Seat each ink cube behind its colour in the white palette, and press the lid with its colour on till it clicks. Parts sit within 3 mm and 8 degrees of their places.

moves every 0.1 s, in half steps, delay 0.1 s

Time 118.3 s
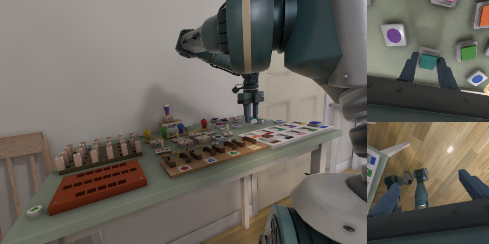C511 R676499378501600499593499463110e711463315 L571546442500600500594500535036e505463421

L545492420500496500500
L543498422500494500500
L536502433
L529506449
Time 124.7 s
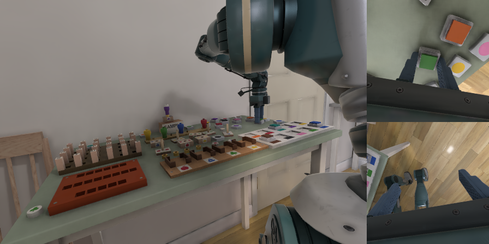C511 R676499378501600499593499463110e711463315 L585552455500600500570500571036e523468425

L505478490
L515474467500506500500
L526476440500514500500
L536482418500520500500
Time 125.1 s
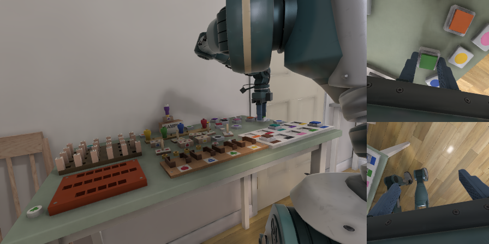C511 R676499378501600499593499463110e711463315 L587548451500600500572500569036e523466424

L542490407500522500500e523478498
L543496403499522501500e531482498
L542496404499524501500e535482497
L542498404500524500500
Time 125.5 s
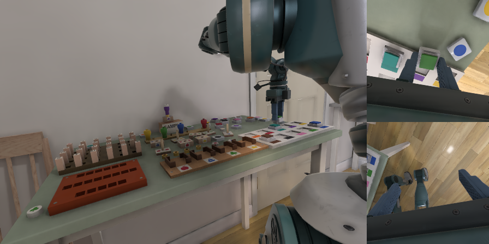C511 R676499378501600499593499463110e711463315 L596545430499600500583500556036e527461424

L542500407499522499500
L537502419497518500500
L529506435499516501500
L519510455500510500500
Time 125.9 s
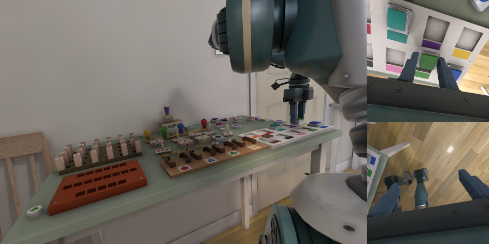C511 R676499378501600499593499463110e711463315 L604546412499600500591501542036e537459423

L509512475
L503508489
hold
hold
